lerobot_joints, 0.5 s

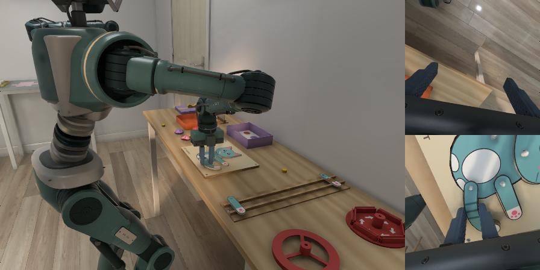R joints 81 51 -109 121 -109 71 6, 346 -191 22, -1 0 -100, 94 -35 -1, 22. L joints 34 108 -26 115 108 -92 16, 309 460 267, 0 0 -100, 0 100 0, 110. Torso joints 385. Base. Camera -223 -841 469, 60 71 -37, 77 -64 1
{"right_j1.pos": 80.9, "right_j2.pos": 50.6, "right_j3.pos": -109.5, "right_j4.pos": 121.4, "right_j5.pos": -109.1, "right_j6.pos": 71.3, "right_j7.pos": 5.6, "right_grip.pos": 20, "left_j1.pos": 34.2, "left_j2.pos": 107.9, "left_j3.pos": -25.6, "left_j4.pos": 115.1, "left_j5.pos": 107.5, "left_j6.pos": -92.4, "left_j7.pos": 16.5, "left_grip.pos": 100, "t1.pos": 385.2, "forward.pos": 0.0, "left.pos": 0.0, "turn_left.pos": 0.0}

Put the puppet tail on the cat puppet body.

{"right_j1.pos": 80.6, "right_j2.pos": 50.6, "right_j3.pos": -109.6, "right_j4.pos": 121.2, "right_j5.pos": -109.4, "right_j6.pos": 71.1, "right_j7.pos": 5.6, "right_grip.pos": 33, "left_j1.pos": 34.2, "left_j2.pos": 107.9, "left_j3.pos": -25.6, "left_j4.pos": 115.1, "left_j5.pos": 107.5, "left_j6.pos": -92.4, "left_j7.pos": 16.5, "left_grip.pos": 100, "t1.pos": 385.2, "forward.pos": -0.2, "left.pos": -0.1, "turn_left.pos": 0.0}
